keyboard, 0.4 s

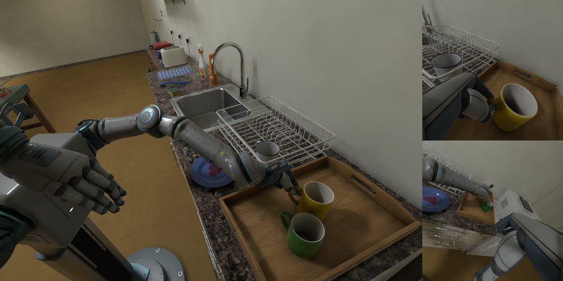R -256 279 227, 0 100 1, 100 0 -7, 93, tips 15 -10 122, 21 103 119, 4 105 123, -13 105 119, -28 101 98. L 208 503 369, 61 70 -36, -35 -16 -92, 0, tips 13 -45 120, 17 -53 120, 7 -33 71, -8 -28 64, -17 -31 56. Camera 593, -7 61 79, 99 11 0

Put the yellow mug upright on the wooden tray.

L> a8 f17 w5
